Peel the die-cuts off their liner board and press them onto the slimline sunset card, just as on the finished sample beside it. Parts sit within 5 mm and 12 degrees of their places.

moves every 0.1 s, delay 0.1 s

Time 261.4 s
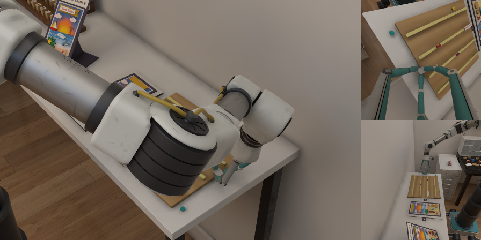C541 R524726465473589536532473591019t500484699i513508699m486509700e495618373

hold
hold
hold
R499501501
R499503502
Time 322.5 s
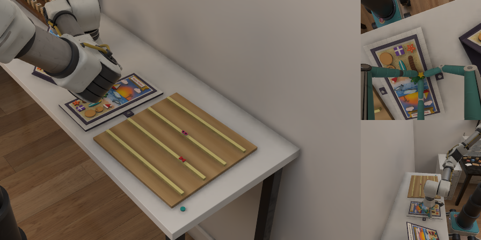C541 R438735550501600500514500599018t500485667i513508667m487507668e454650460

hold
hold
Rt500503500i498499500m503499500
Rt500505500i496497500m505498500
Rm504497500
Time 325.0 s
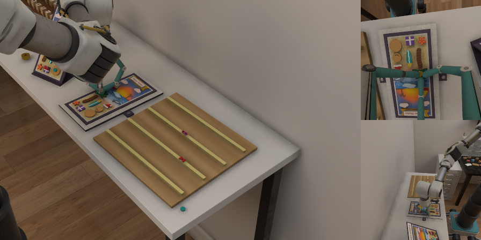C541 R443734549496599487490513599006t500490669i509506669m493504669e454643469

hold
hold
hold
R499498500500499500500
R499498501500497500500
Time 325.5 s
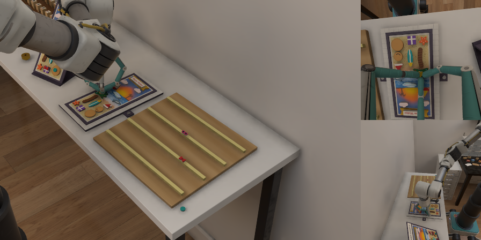C541 R443734549496599486489513598007t500490668i509505668m493504668e454643469

hold
R499499501500497500500
R499500501
Rm501500499
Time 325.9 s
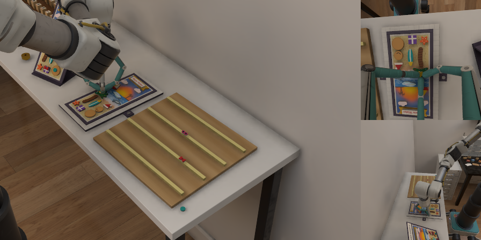C541 R443734549496599486485513598007t500490668i509505668m493504668e453642470

Rt500501500i499500500
Rt500499500i501500500m499500500
Rt500498500i501501500m499501500
Rt500497500i502501500m498501500
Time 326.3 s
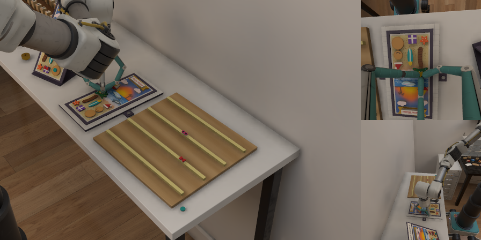C541 R443734549496599486485513598008t500489668i510506668m492504668e453642470

Ri502501500m496502500
hold
hold
Rm499501500
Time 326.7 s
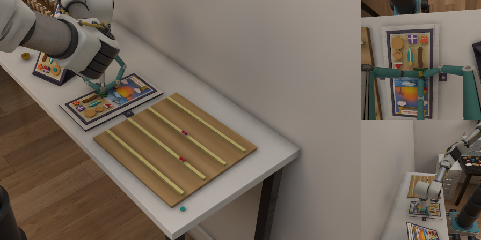C541 R443734549496599486485513598014t500487668i512507668m488506668e453642470

R499497499
R499494499501499499500t500498500i502501500m498501500
R499490499508499498500e517505483
R499487499514500496500e525510470
R499489498513500497500e522510471
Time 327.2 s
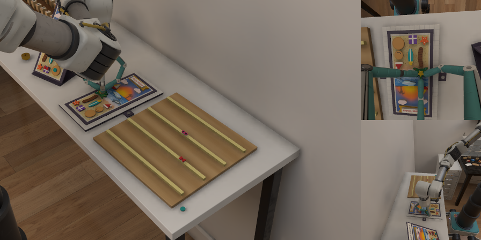C541 R443732550498599490485509598017t500485668i513508668m487507668e457644465

R499493498
hold
R498499501501500500500
hold
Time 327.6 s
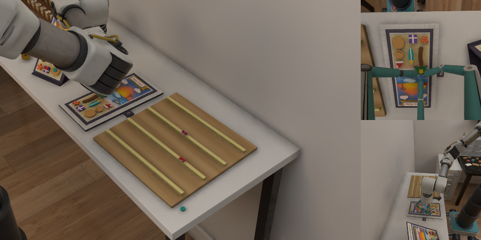C541 R443730550500600500485500599018t500485668i513508668m487507668e460645461

hold
R502501499501500497500t500496500i503502500m497502500
R506503497501500494500
R508505496501500493500
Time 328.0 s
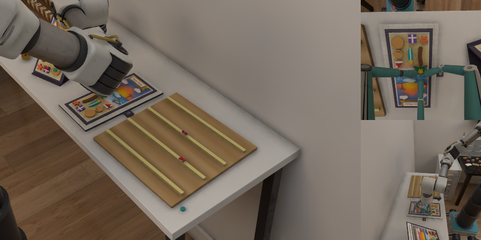C541 R444731550501600500485500599021t500483668i515509668m485508668e460646460

R507505496501500493500
R505506498
R502506499500500497500
R500505500
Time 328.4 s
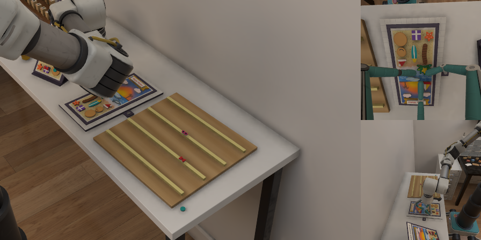C541 R447733549508600501485500599025t500481668i516510668m484509668e460646460

R499504500
hold
R499501500
hold
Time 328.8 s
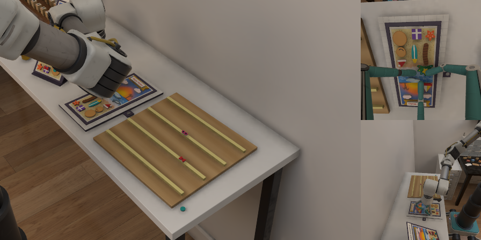C541 R447734549509600501485501599025t500481668i516509668m484509668e460646460

R499500500
Ri501500500
R499500500
R499501500
hold
hold
Ri501501501
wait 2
R499498500i502501502
R498496500
R495495502
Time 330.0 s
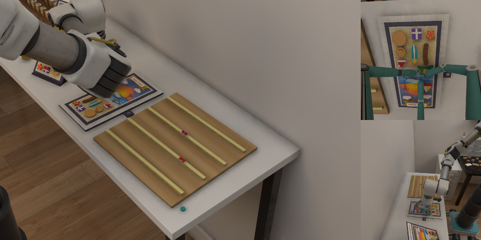C541 R447734549508600501485500599025t500481668i516510667m484509668e460646460

R491496503
R492499503i499500500
R494503502
R497504501
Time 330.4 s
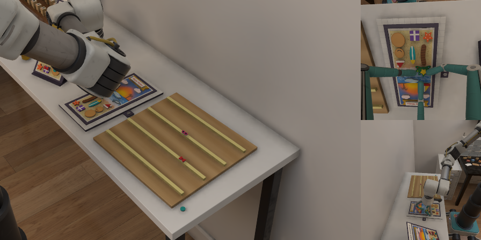C541 R445734549509600501485501599026t500481668i517510668m484509668e459647461

R498503500
R499501500
R501500499
R502500499
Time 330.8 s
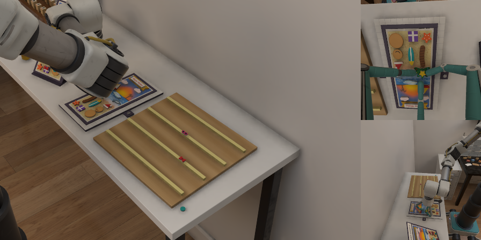C541 R445735549509600501485501599026t500481668i517510668m484509668e458647461

hold
R501499500
R500498500
R498494500
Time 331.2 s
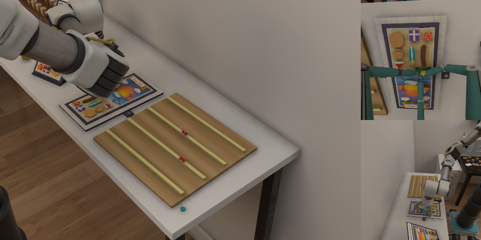C541 R446735549509600501485500599026t500481668i517510668m484509668e459647460

R496489501i500499499
R495488502500500503500
R495489502499500505500
R496492502499500507500
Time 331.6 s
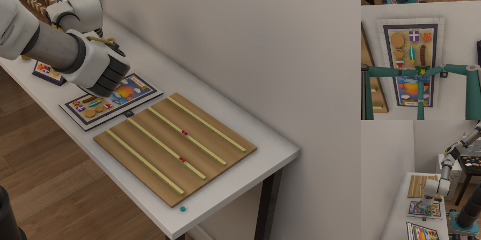C541 R445732550507600501485500599025t500481668i517509667m484509668e459646460

R496493502499500507500
hold
hold
hold
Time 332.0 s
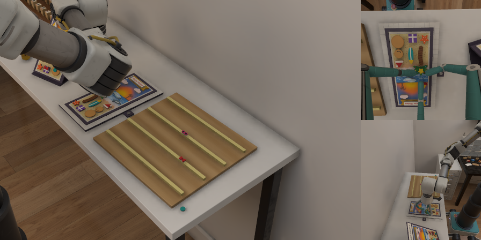C541 R443730550500600500485500599025t500481668i517509667m484509668e460646461

hold
R505499495500497500500t500503500i498499500m503499500
R514498488500492500500t500502499m502499499
R531498475500483500500t500504498i495498498m505497498
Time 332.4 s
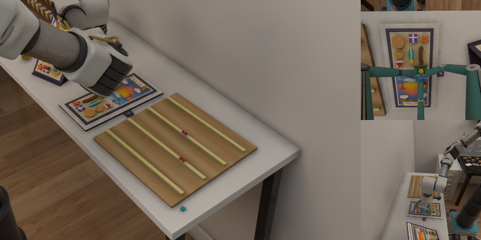C541 R445730549500600500482500598022t500483668i516509667m485509668e462646459

R546498464500475500500t500502500i497499500m502499500e543491465
R558498455500469500500t500502499i498499499m502499499e550486457
R564498451500466500500t500501501i500500501m500500501e551482453
R566498448499465500500
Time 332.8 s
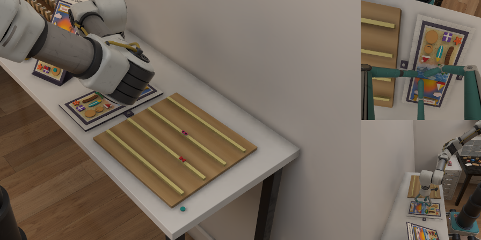C541 R462730536500600500453500588016t500486667i513507667m488507667e476642447

R566497447499464500500t500500501i500500501
R566497448499464501500
R566497448499464501500
R565497449499464500500
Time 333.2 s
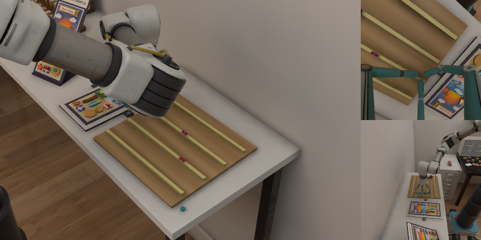C541 R483729519500600500423500564016t500486667i513508667m488507667e489635431

R562497452499466500500
R550497461500472500500
R536497472500480500500
R519498484
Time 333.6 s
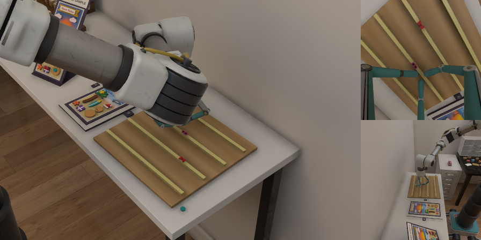C541 R501729506500600500406500535016t500486667i513508667m488507667e496629419

R509498493
R502499498499498500500
hold
hold
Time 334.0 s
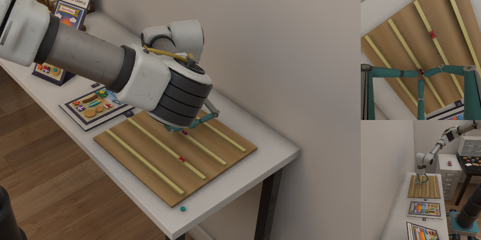C541 R503729504500600499405500531016t500486667i513508667m488507667e497628418

hold
R499506500500500499500
R500513500501500499500
R500516500
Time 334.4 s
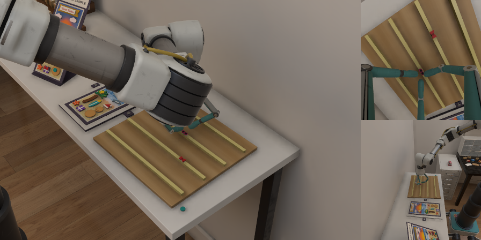C541 R503731504500600499405500531016t500486667i513508667m488507667e496629418

R500513501
R499508501
hold
hold
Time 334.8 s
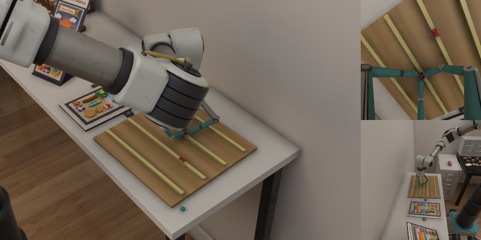C541 R504734504500600500405500531016t500486667i513508667m488507667e495630419

hold
Rt500503500i498498500m502499500
Rt500505500i496497500m504497500
Rt500505500
Rt500505500i496498500m504498500
